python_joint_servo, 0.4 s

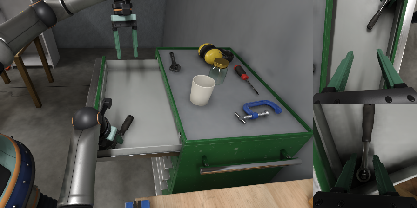R joints 57 -9 -77 87 -136 79 22, 366 208 884, 21 42 -88, 91 -42 1, 36. L joints 113 74 -92 80 -71 105 -64, 425 436 1099, 7 -27 -96, -97 -25 0, 52. Torso joints 348. Camera 423 -230 1430, 14 74 -65, 99 -13 6
right.servo_j([1.002, -0.162, -1.337, 1.527, -2.365, 1.385, 0.393])
right.gripper.move(0.036)
left.servo_j([1.974, 1.290, -1.599, 1.402, -1.247, 1.828, -1.115])
left.gripper.move(0.052)
torso.move(0.348)

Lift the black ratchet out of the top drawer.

right.servo_j([0.979, -0.175, -1.363, 1.472, -2.386, 1.332, 0.376])
left.servo_j([1.973, 1.289, -1.600, 1.399, -1.247, 1.827, -1.118])
